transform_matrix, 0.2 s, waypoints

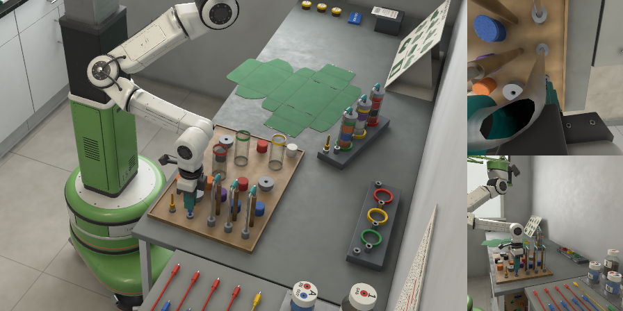R 402 -313 865, 0 0 -100, 10 -100 0, 9. Base. Camera 931 -1434 2121, -26 71 -65, 92 38 6
matrix: 0.995 0.097 0.000 0.402 0.097 -0.995 0.000 -0.313 0.000 0.000 -1.000 0.865; gripper: 0.009
base: 0.000 0.000 0.000

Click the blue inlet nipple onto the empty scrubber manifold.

matrix: 0.995 0.096 0.000 0.404 0.096 -0.995 0.002 -0.313 0.000 -0.002 -1.000 0.910; gripper: 0.000
